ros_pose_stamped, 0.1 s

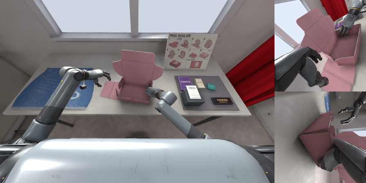R 508 -111 36, 65 -15 -74, 26 96 3, 4, tips 14 39 122, 25 59 123, 6 61 124, -14 63 121. L 526 239 137, 11 -14 -98, -67 72 -18, 62, tips 17 -8 123, 27 -86 125, 6 -86 125, -16 -86 121. Base. Camera 120 0 667, 52 0 -85, 0 -100 0
right_pose: {position: {x: 0.5076, y: -0.1107, z: 0.0356}, orientation: {x: 0.128, y: 0.925, z: -0.033, w: 0.357}}
right_gripper: {position: 0.0042}
right_thumb: {thumb_x: 0.0138, thumb_y: 0.0391, thumb_z: 0.1219}
right_index: {index_x: 0.0246, index_y: 0.0588, index_z: 0.1228}
right_middle: {middle_x: 0.0056, middle_y: 0.0607, middle_z: 0.1238}
right_ring: {ring_x: -0.0140, ring_y: 0.0627, ring_z: 0.1207}
left_pose: {position: {x: 0.5262, y: 0.2394, z: 0.1367}, orientation: {x: -0.365, y: 0.927, z: -0.086, w: 0.026}}
left_gripper: {position: 0.0619}
left_thumb: {thumb_x: 0.0166, thumb_y: -0.0076, thumb_z: 0.1234}
left_index: {index_x: 0.0271, index_y: -0.0856, index_z: 0.1249}
left_middle: {middle_x: 0.0056, middle_y: -0.0862, middle_z: 0.1247}
left_ring: {ring_x: -0.0161, ring_y: -0.0859, ring_z: 0.1213}
base: {forward: 0.0000, left: 0.0000, turn_left: 0.000}

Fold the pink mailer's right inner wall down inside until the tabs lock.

right_pose: {position: {x: 0.5080, y: -0.1117, z: 0.0417}, orientation: {x: 0.133, y: 0.919, z: -0.033, w: 0.369}}
right_gripper: {position: 0.0006}
right_thumb: {thumb_x: 0.0188, thumb_y: 0.0591, thumb_z: 0.1129}
right_index: {index_x: 0.0236, index_y: 0.0505, index_z: 0.1197}
right_middle: {middle_x: 0.0056, middle_y: 0.0543, middle_z: 0.1216}
right_ring: {ring_x: -0.0140, ring_y: 0.0603, ring_z: 0.1202}
left_pose: {position: {x: 0.5262, y: 0.2384, z: 0.1366}, orientation: {x: -0.361, y: 0.928, z: -0.086, w: 0.026}}
left_gripper: {position: 0.0621}
left_thumb: {thumb_x: 0.0173, thumb_y: -0.0069, thumb_z: 0.1234}
left_index: {index_x: 0.0267, index_y: -0.0857, index_z: 0.1249}
left_middle: {middle_x: 0.0056, middle_y: -0.0858, middle_z: 0.1248}
left_ring: {ring_x: -0.0157, ring_y: -0.0862, ring_z: 0.1213}
base: {forward: -0.0001, left: 0.0000, turn_left: 0.000}
